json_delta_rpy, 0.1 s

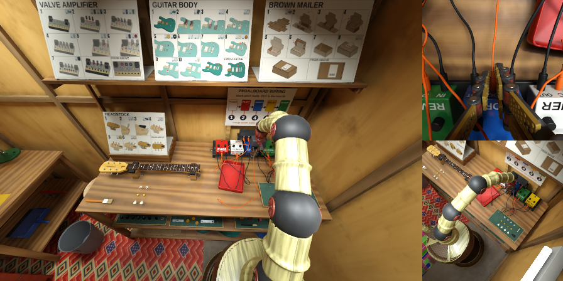R 694 -201 71, 1 0 -100, 10 100 0, 9. Base. Camera 62 179 901, 70 -8 -71, -11 -99 0

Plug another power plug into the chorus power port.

{"arm": {"position": {"x": -0.3, "y": 0.2, "z": 0.3}, "grip": 0.18}}
